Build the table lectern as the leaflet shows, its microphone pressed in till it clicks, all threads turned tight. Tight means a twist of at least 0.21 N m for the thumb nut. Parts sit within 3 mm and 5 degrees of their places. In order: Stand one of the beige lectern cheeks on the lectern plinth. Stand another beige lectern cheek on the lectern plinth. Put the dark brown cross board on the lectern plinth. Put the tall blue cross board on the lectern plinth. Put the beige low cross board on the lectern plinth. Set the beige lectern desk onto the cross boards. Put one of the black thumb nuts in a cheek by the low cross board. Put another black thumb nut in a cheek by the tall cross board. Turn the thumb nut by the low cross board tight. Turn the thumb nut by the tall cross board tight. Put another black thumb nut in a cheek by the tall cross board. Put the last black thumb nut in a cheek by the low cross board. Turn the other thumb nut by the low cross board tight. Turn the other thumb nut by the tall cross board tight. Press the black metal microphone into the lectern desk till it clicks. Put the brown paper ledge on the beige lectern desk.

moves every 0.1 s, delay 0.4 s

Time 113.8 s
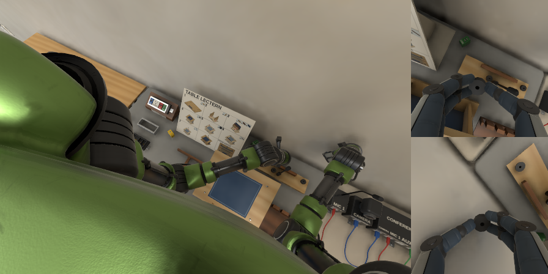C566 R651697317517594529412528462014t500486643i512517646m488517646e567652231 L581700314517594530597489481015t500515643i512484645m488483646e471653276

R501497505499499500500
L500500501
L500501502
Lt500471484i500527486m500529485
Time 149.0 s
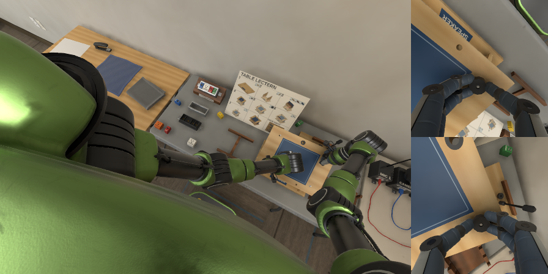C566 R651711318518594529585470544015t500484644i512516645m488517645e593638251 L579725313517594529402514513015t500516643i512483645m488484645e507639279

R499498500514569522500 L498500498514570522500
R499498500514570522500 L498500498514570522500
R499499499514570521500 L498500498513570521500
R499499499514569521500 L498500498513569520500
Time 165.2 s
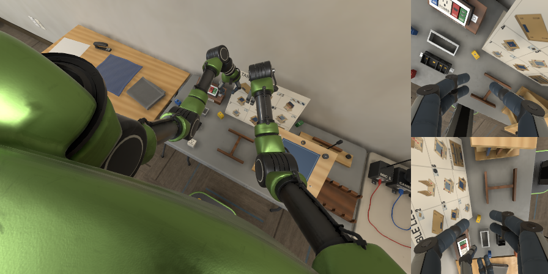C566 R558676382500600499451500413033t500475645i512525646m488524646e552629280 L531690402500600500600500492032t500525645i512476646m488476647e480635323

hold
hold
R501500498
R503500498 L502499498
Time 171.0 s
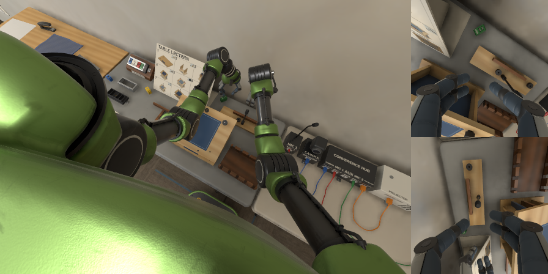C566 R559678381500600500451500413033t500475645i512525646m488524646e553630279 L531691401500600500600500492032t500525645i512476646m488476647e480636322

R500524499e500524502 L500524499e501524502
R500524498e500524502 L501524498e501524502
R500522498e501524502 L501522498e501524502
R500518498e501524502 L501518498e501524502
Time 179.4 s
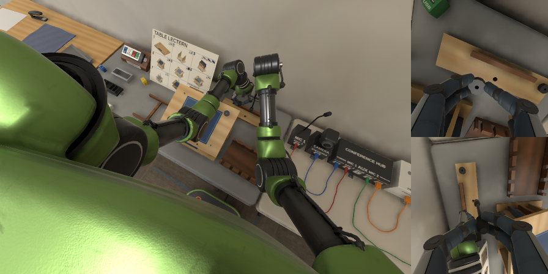C566 R559666377500600499450499413006t500489643i512511645m488513646e552631279 L545698394500600500598500480015t500515643i512483646m488481646e485635322

R501510501 L490491506i500522490
L496495502t500478490
L499498499
hold
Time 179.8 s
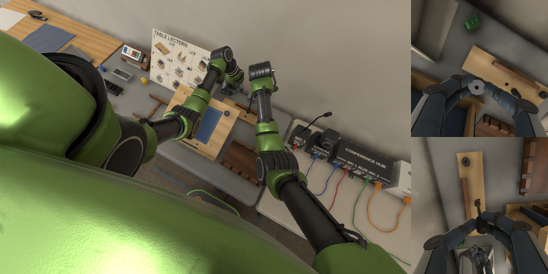C566 R559679383500600499450499413006t500489643i512511645m488512646e553628281 L533689402500600500599500489015t500515643i512483646m488481646e481634324

hold
hold
R500501499499500501500
R501504500498500502500
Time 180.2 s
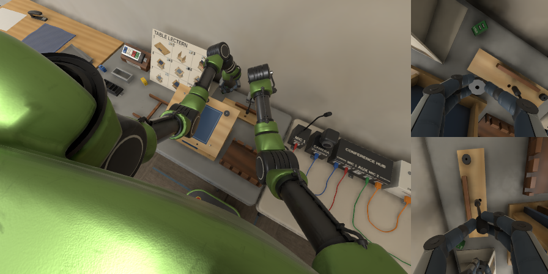C566 R559681383500600500450500413006t500489643i512511645m488512646e553628281 L531688403500600500600500491016t500516644i512484646m488482646e481634324

R501506500496500503500
R501506500496500504500
R501505500496500504500
R501505500
R501505499
R500505499
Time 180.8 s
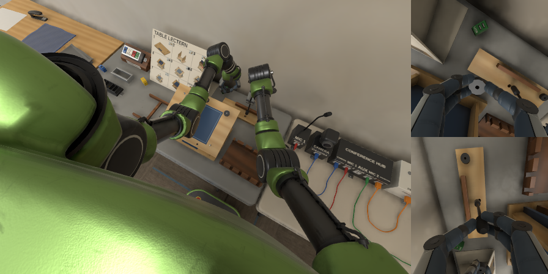C566 R559683384498600497450496413006t500489643i512511645m488512646e553626284 L531688403500600500600500491016t500516644i512484646m488482646e481634324

R500506498
R500506498
R501505498
R501504498
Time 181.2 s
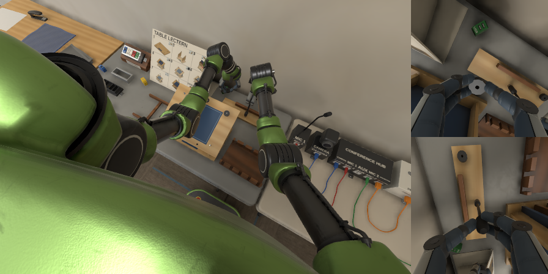C566 R559685384495600494450492414006t500489643i512511645m488512646e554624285 L531688403500600500600500491016t500516644i512484646m488482646e481634324

hold
hold
Rt500525487i500476487m500470483
Rt500512495i500489495m500486494
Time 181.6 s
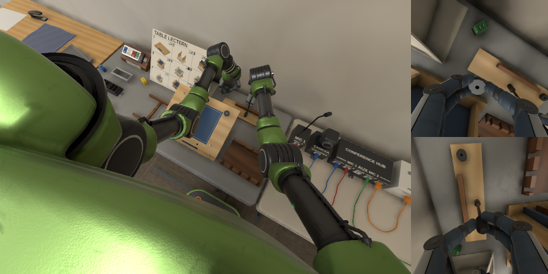C566 R559688384495600494450492414006t500489643i512511645m488512646e554624285 L531688403500600500600500491016t500516644i512484646m488482646e481634324

Rt500499500i500501500m500500501
Rt500499500i500502500m500502500
R500501498t500498500i500502500m500503500
Rt500497500i500503500m500503500
Rt500491501i500509501m500509500
Rt500488501i500511501m500510500
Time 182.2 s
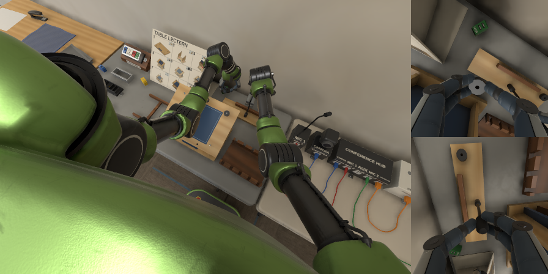C566 R560688384495600494450492414009t500487644i512513645m488514646e554624286 L531688403500600500600500491016t500516644i512484646m488482646e481634324

Rt500492501i500508501m500507500
hold
Ri500501500
R501494499
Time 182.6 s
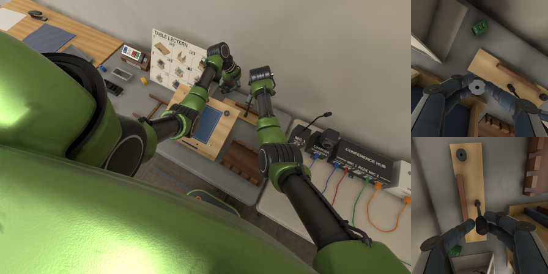C566 R559688384495600494450492414021t500481644i512519646m488520646e554624285 L531688403500600500600500491016t500516644i512484646m488482646e481634324

R501487499
R503476499
R506467498
R511465497
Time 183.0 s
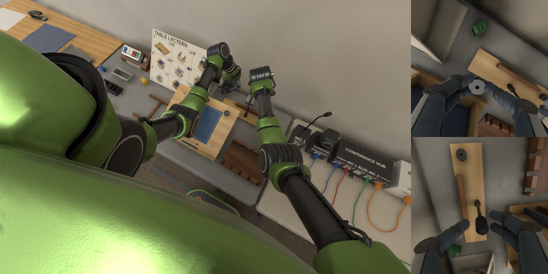C566 R559688384495600494450492414032t500475645i512524647m488525646e554624285 L531688403500600500600500491016t500516644i512484646m488482646e481634324

R514470495501500500500
R517479493501500499500
R520486491501500499500
R522494490501500499500
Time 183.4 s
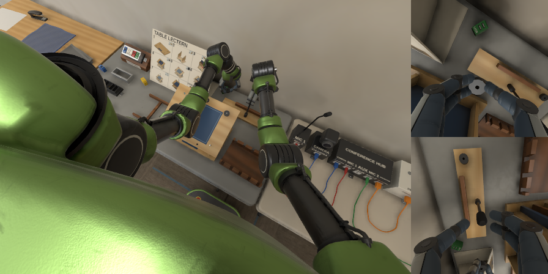C566 R561680384495600494450492414032t500475645i512524646m488525646e554624285 L531688403500600500600500491016t500516644i512484646m488482646e481634324

R523501490501500499500
R522508490501500499500 Lt500478490m500522490
R521512491501500499500
R521516491501500499500
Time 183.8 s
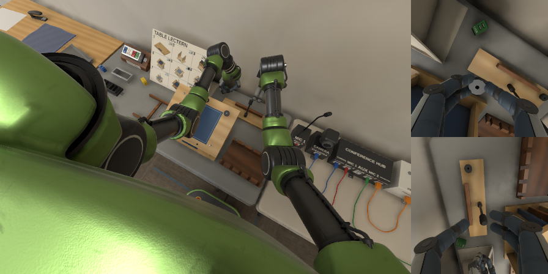C566 R568673382496600495450494413032t500475645i512524646m488525646e557626283 L531688403500600500600500491016t500516644i512484646m488482646e481634324

R522516491502500499500
R521516491502500499500
R519516491
R518520492501500499500
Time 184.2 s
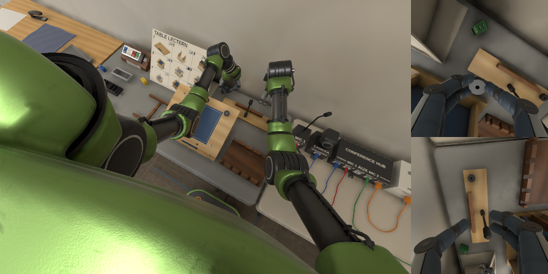C566 R575677379497600496450495413032t500475645i512524646m488525646e560629280 L531688403500600500600500491016t500516644i512484646m488482646e481634324

R520529491501500499500
R523540490502500498500
R524550489
R520553491
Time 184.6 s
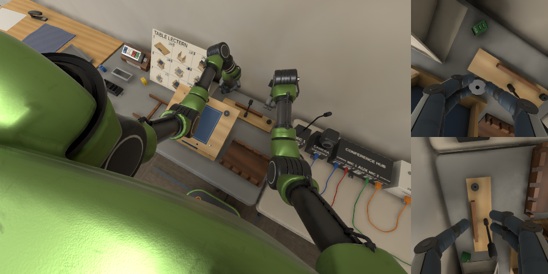C566 R582683377498600498450497413032t500475645i512524646m488525646e562632277 L531688403500600500600500491016t500516644i512484646m488482646e480634324

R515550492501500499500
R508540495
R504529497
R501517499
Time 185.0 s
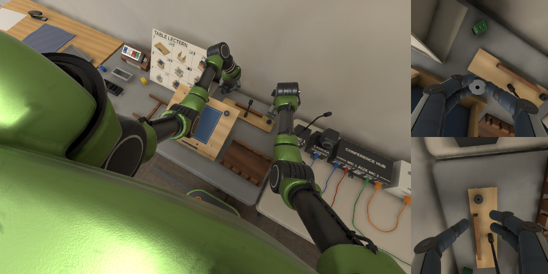C566 R590699374500600499450499413032t500475645i512524646m488525646e565633274 L531688403500600500600500491016t500516644i512484646m488482646e480634324

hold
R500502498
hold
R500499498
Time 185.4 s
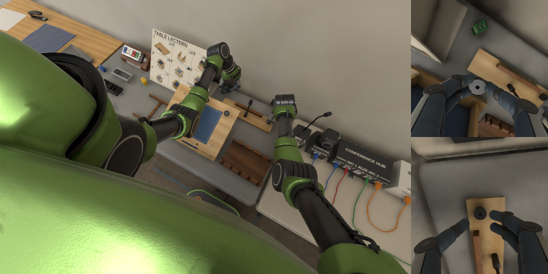C566 R592711373500600500450500413032t500475645i512524646m488525646e566632275 L531688403500600500600500491016t500516644i512484646m488482646e480634324

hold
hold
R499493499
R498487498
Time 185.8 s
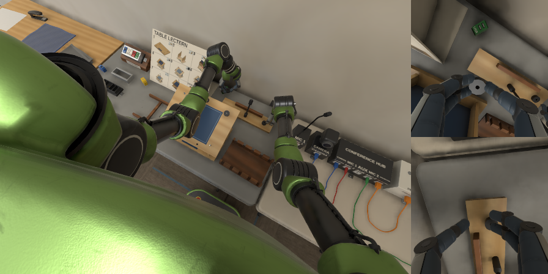C566 R592712373500600500450500413032t500475645i512524646m488525646e566632276 L531688403500600500600500491016t500516644i512484646m488482646e480634324

R494481497
R490479495
R486483495
R485492495
R486505496
R489516496
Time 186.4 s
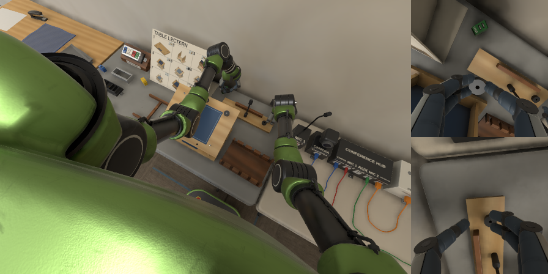C566 R591707373501600500450500413032t500475645i512524646m488525646e565634273 L531688403500600500600500491016t500516644i512484646m488482646e480634324

R493519497
R497517497
R499510498
R500505498
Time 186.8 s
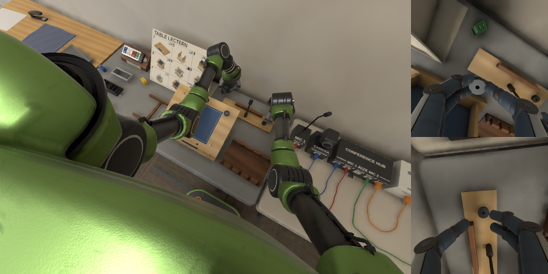C566 R586706372501600500450500413032t500475645i512524646m488525646e563636272 L531688403500600500600500491016t500516644i512484646m488482646e481634325

hold
hold
hold
R500504499
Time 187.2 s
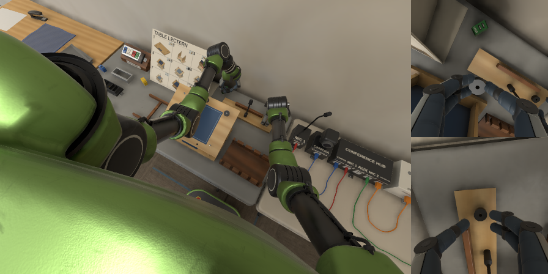C566 R585711371500600500450500413032t500475645i512524646m488525646e563635272 L531688403500600500600500491016t500516644i512484646m488482646e480634324

R500508499
R500513499
R499514499501500501500
R499513498
R500511498
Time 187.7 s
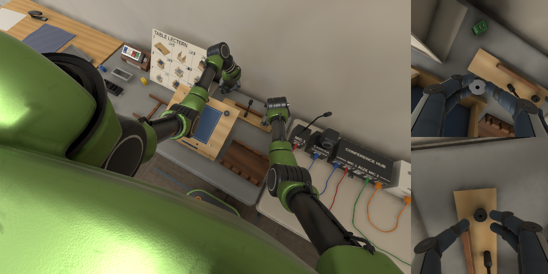C566 R585712371500600500450500413032t500475645i512524646m488525646e563635273 L531688403500600500600500491016t500516644i512484646m488482646e481634324

R500507498
hold
hold
R500499499
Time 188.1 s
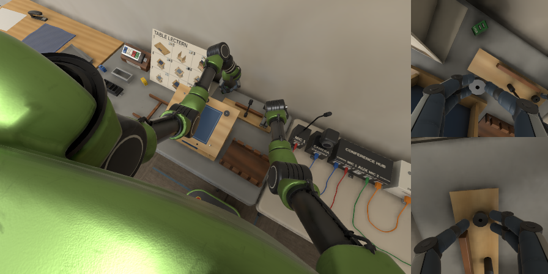C566 R585717371500600500450500413032t500475645i512524646m488525646e563633274 L531688403500600500600500491016t500516644i512484646m488482646e480634324

hold
Rt500503500i500496500m500496500
Rt500510500i500490500m500489500
Rt500508498i500493498m500493498 Lt500479491i500522490
Rt500501500i500498500m500498500
Rt500506498i500494498m500495498
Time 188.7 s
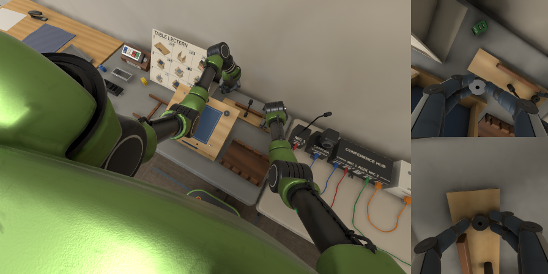C566 R585719371500600500450500413032t500475645i512524646m488524646e563633275 L531688403500600500600500491016t500516644i512484646m488482646e480634324

Rt500521491i500483494m500483494
Rt500533482i500473488m500473488
Rt500534480i500470486m500472487
R500498499
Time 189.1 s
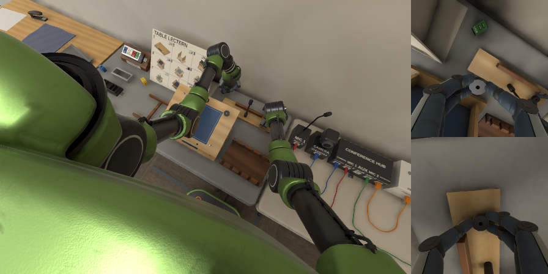C566 R585719371500600501450500413022t500480645i512519646m488519646e563633275 L531688403500600500600500491016t500516644i512484646m488483646e480634324

R500491499t500531482
R500484499i500469485
R500479498
R500479498
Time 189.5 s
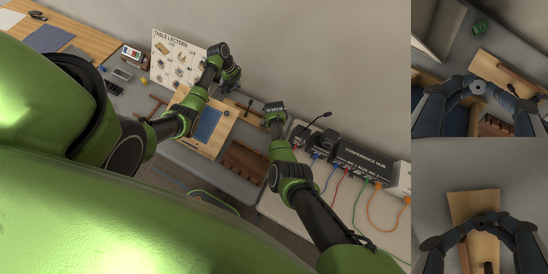C566 R585719371500600501450500413016t500484643i512518646m488516646e563633275 L531688403500600500600500491016t500517644i512485646m488483646e480634324

R500485498
hold
hold
Lt500477490
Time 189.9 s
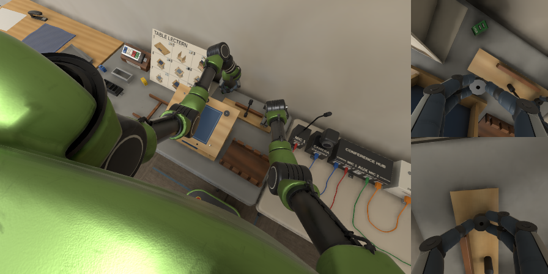C566 R585714371500600501450500413016t500484643i512518646m488516646e563635272 L531688403500600500600500491016t500517644i512485646m488483646e480634324

hold
R500498499
R500495499e501494503 L500495499e501495502
R500489499e501487503 L500489499e501489502
R500481499e501479503 L500481499e501480502
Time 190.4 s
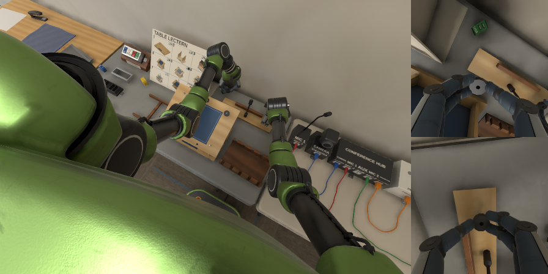C566 R585712371500600501450500413016t500484643i512518646m488516646e563635272 L531688403500600500600500491016t500517645i512485646m488483646e480634324

R500474499e501474503 L500474498e501475502
R500468498e500473501 L500468498e501473502
R500468498e500473501 L500467498e501473502
R500470498e501473502 L500469499e501473502
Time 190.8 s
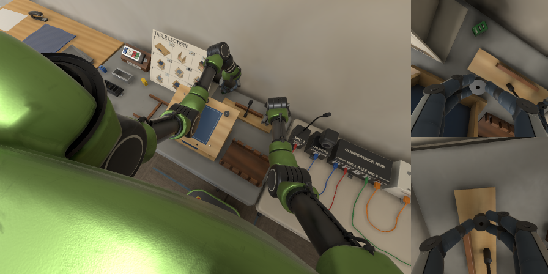C566 R585711371500600500450500413016t500484643i512518646m488516646e563635272 L531687403500600500600500491016t500517645i512485646m488483646e480634324

R500474499e501472503 L500474499e501473502
R500475499e501472503 L500475499e501473502
R500475499e501472503 L500475499e501473502
R500473499e501472503 L500473499e501473502
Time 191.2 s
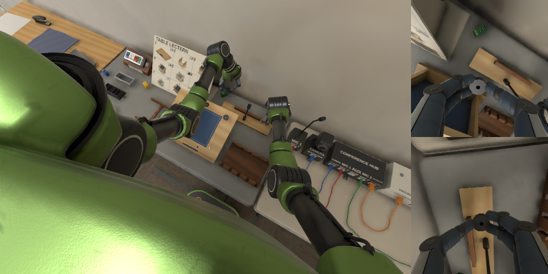C566 R585710371500600501450500413016t500484643i512518646m488516646e563636271 L531686403500600500600500491016t500517645i512485646m488483646e481634324

R500473498e501472503 L500474498e501473502
R500473498e501472503 L500473498e501472502
R500474498e501471503 L500474498e501472502
R500474499e501471504 L500474499e501472502
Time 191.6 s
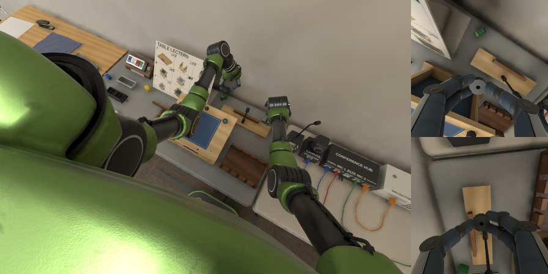C566 R585710371500600500450500413016t500484643i512518646m488516646e563636271 L531686403500600500600500491016t500517645i512485646m488483646e480634324

R500477499e501471505 L500478499e501473502
R500484499e501475505 L500484499e501477502
Rt500530483i500469484m500472486
R500497498
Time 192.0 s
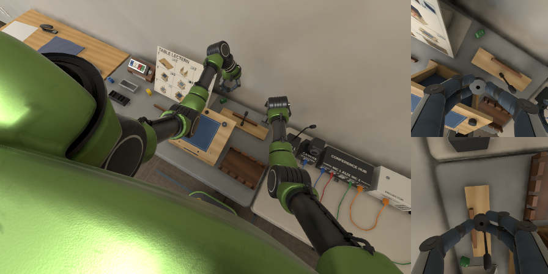C566 R585710371500600500450500413016t500484643i512518646m488516646e563636271 L531686403500600500600500491016t500517645i512485646m488483646e480634324

hold
hold
hold
B494502500
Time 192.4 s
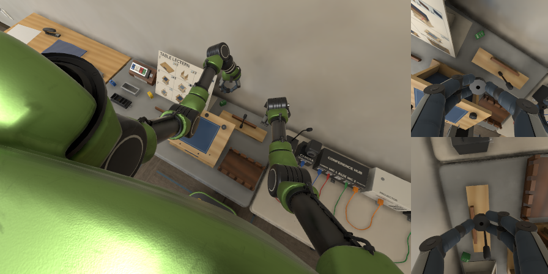C566 R585712371500600500450500413016t500484643i512518646m488516646e563635272 L531688403500600500600500491016t500517645i512485646m488483646e480634324

L500498498 B482506500
B467512500
B455516500
B450518500
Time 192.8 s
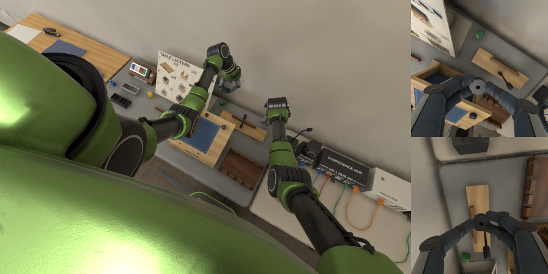C566 R584712371499600500450500413016t500484643i512518646m488516646e562635271 L531688403500600500600500491016t500517645i512485646m488483646e480634324

B453517500
B462514501
B476508501
hold
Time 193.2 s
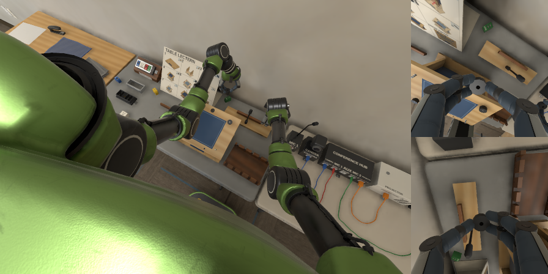C566 R584711370499600501450500413016t500484643i512518646m488516646e562636270 L530687402500600500600500491016t500517645i512485646m488483646e479635322

hold
hold
Lt500477489m500520491
hold
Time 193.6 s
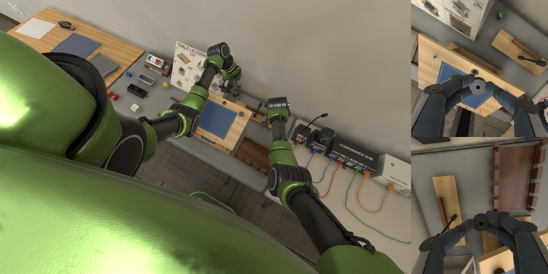C565 R587711372500600501450501413016t500484643i512518646m488516646e567635275 L533687405500600500600500491016t500517645i512485646m488483646e484634327

hold
hold
hold
L503500502500500500500
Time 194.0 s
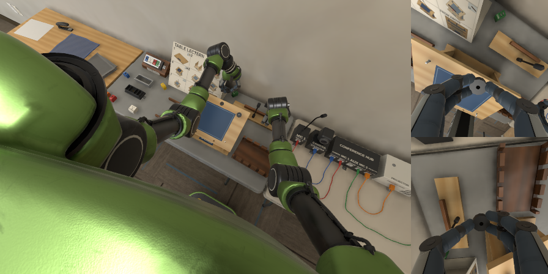C566 R584712370499600500450500413016t500484643i512518646m488516646e561635270 L530688402499600500600501491016t500517644i512485646m488483645e479634323

L503500501
Rt500530484i500468483
hold
hold
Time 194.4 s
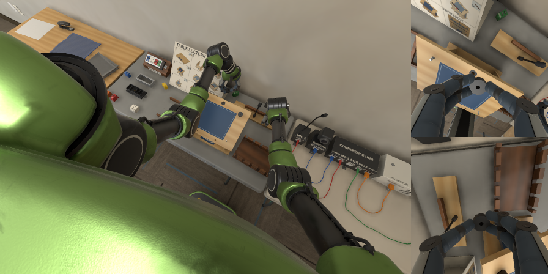C566 R585711371500600501450500413016t500484643i512518646m488516646e564635272 L531688404500600500600500491016t500517644i512485646m488483645e481634325

R499493498 L494499498501496499500
R500487499 L489503500503491498500
R498478498500499500500 L479507501505482496500
R494471495501498499500 L470511500506475495500
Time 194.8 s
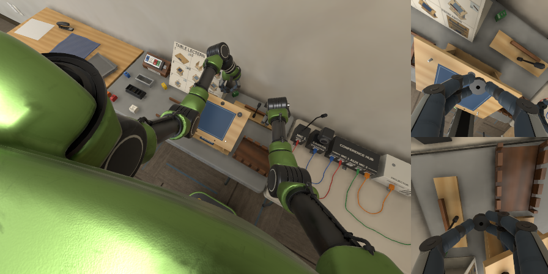C566 R584711371500600501450500413016t500484643i512518646m488516645e563636271 L531688403500600500600500491016t500517644i512485646m488483645e480634324

R483474489502496498500 L467511500507473494500
R471484483504493496500 L470509499506476494500
R459497477505490495500 L474508499506479494500
R450507473506487494500 L475508500505479494500
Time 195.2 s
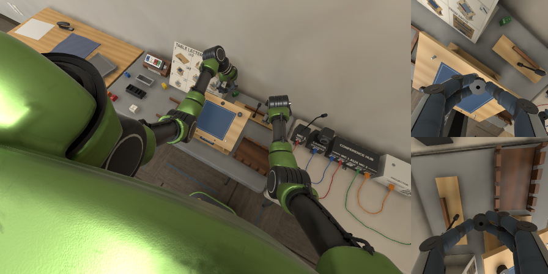C566 R584705370500600501451501413016t500484643i512518646m488516645e562637269 L525690404503600505600496509016t500517644i512485646m488483645e475639318

R445514470506486493500 L475509500505479494500
R443516469507485493500 L475508500504480494500
R442517468507485493500 L475508500504480493500
R441517468507485493500 L475508500504480493500
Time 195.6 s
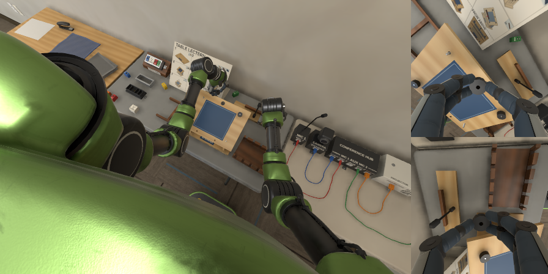C566 R572703364505600507461508408016t500484643i512518646m488516645e557644258 L515693405508599513593488535016t500517644i512485646m488483645e470646308

R441517468507485493500 L475509500504479492500
R442516469507485493500 L475509500504480492500
R447517472507486493500 L477510501503481492500
R454518476506488494500 L479512501503482493500
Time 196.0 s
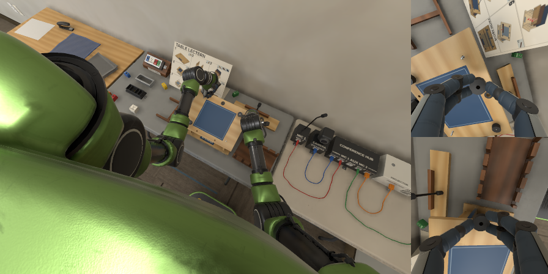C566 R552708354512598516479519404016t500484643i512518646m488516645e552650242 L507696405512597520580478556016t500517644i512485646m488483645e466649300

R467519483504491496500 L485515502502486494500
R481518492503494498500 L491516503502491496500
R492514497 L496512503501495498500
L499507501
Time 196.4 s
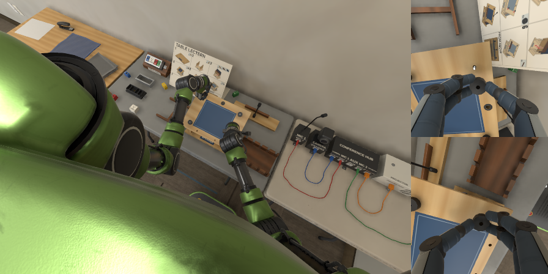C566 R533714345517595527497528404016t500484643i512518646m488516645e550652232 L499700406516595527562469572016t500517644i512485646m488483645e463651294

hold
hold
hold
hold
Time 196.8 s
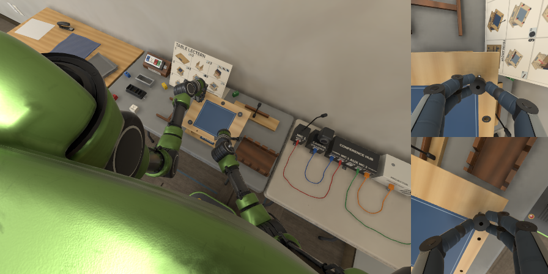C566 R528720343518594530503530405016t500484643i512518646m488516645e549652231 L496705408517594530554466577016t500517644i512485646m488483645e463651292

R501500499499500500500 L501500500
R501501500498501500500 L502502501500500501500
R501502501497501500500 L503504502500499502500
R501503502496501500500 L503505501
